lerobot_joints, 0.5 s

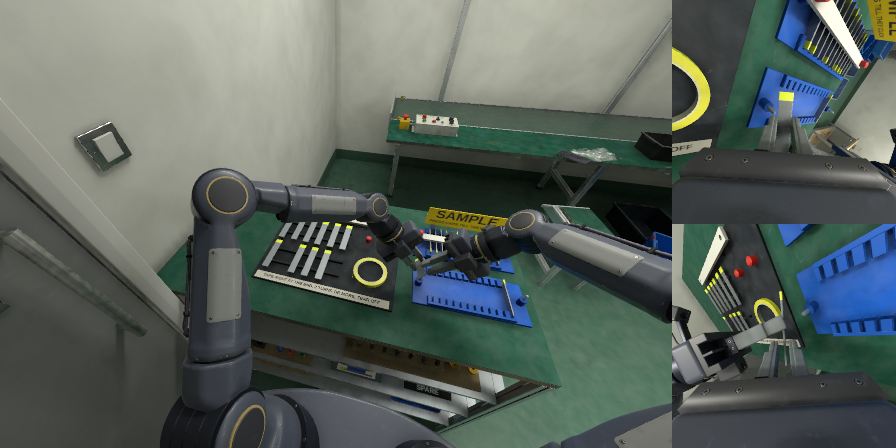R joints 34 32 42 97 1 57 21, 471 -122 118, 0 67 -74, -32 -70 -63, 15. L joints 0 50 35 87 -9 40 46, 498 -99 92, 0 -66 -75, 31 -71 63, 19. Torso joints 498. Base. Camera 53 19 635, 69 17 -70, 24 -97 0
{"right_j1.pos": 34.1, "right_j2.pos": 31.7, "right_j3.pos": 42.2, "right_j4.pos": 97.3, "right_j5.pos": 1.4, "right_j6.pos": 56.7, "right_j7.pos": 21.2, "right_grip.pos": 13, "left_j1.pos": 0.4, "left_j2.pos": 49.6, "left_j3.pos": 34.7, "left_j4.pos": 87.4, "left_j5.pos": -8.9, "left_j6.pos": 40.4, "left_j7.pos": 45.9, "left_grip.pos": 17, "t1.pos": 497.8, "forward.pos": 0.0, "left.pos": 0.0, "turn_left.pos": 0.0}

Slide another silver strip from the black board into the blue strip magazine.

{"right_j1.pos": 32.7, "right_j2.pos": 32.7, "right_j3.pos": 41.4, "right_j4.pos": 98.3, "right_j5.pos": 0.9, "right_j6.pos": 54.4, "right_j7.pos": 22.3, "right_grip.pos": 0, "left_j1.pos": 0.4, "left_j2.pos": 49.5, "left_j3.pos": 34.7, "left_j4.pos": 87.4, "left_j5.pos": -8.9, "left_j6.pos": 40.4, "left_j7.pos": 45.9, "left_grip.pos": 0, "t1.pos": 497.8, "forward.pos": 0.0, "left.pos": 0.0, "turn_left.pos": 0.0}
